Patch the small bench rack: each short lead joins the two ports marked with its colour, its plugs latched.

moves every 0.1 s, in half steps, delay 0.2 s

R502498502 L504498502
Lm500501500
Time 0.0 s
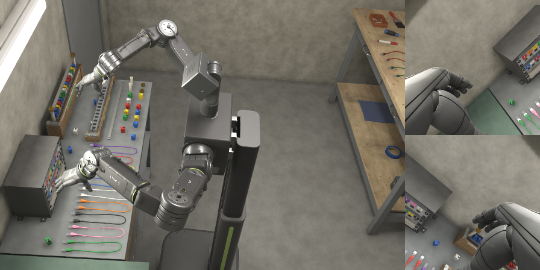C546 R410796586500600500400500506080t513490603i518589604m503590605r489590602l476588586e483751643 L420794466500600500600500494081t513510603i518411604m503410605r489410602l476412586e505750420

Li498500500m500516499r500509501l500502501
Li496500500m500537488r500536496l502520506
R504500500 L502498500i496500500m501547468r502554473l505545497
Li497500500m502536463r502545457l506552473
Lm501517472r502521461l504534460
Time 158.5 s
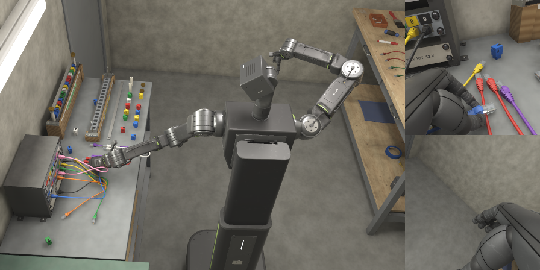C546 R617807678500600500497500600080t513490603i518589604m503590605r489590602l476588586e681762611 L409892575489586551598500522002t513473604i513452605m505463556r492465550l482466546e500856594

Lm500499498e421380550
Lr500499498e420376534
Le417372516
L502500500498502498500e416372498
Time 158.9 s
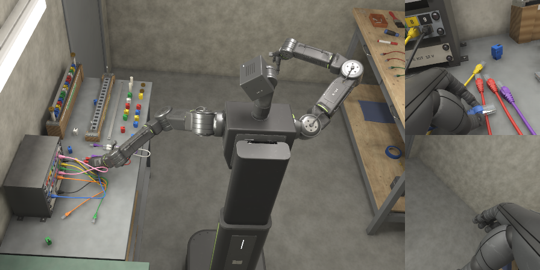C546 R617808678500600500497500600080t513490603i518589604m503590605r489590602l476588586e681762611 L408892576488585551597500522002t513472604i514452606m505462554r492464548l482465544e489839605

Le417374480
Le418378460
L502498498t503479492l500500499e423382446
Le428390432
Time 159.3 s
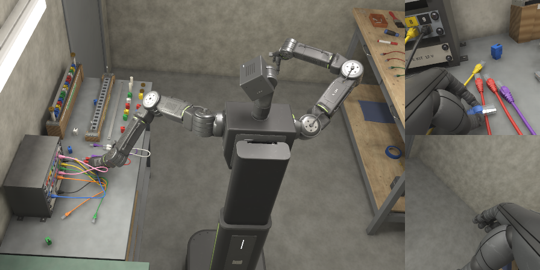C546 R617808678500600500497500600080t513490603i518589604m503590605r489590602l476588586e681762611 L408892576489586550598500522002t512472604i514451606m505462553r492464547l482465543e476819606

Le436400421
L504500498e448422425
L504500500e467454448
L504494500e489472475
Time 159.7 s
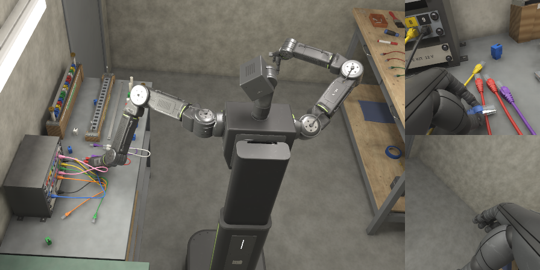C546 R617807678500600500497500600080t513490603i518589604m503590605r489590602l476588586e681762611 L408892576489586550598500522002t512472604i514452606m505462553r492464547l481465542e464801597

L502480500
L502462500504500502500
L502446498508500502500
L502426496514500503500
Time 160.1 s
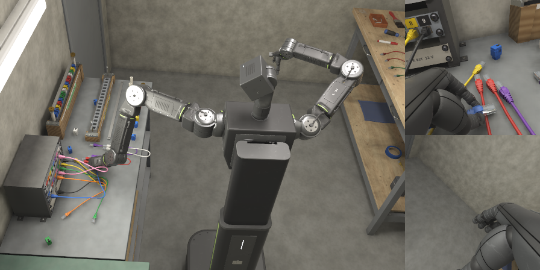C546 R617807678500600500497500600080t513490603i518589604m503590605r489590602l476588586e681762611 L409891576489586550598500522002t513472604i514451606m505462553r492464547l481465542e460794591

L502408494520500505500
L502390492522498505500t504479491
L499380488524494507500e517438513
L495380482522486505500e516430505
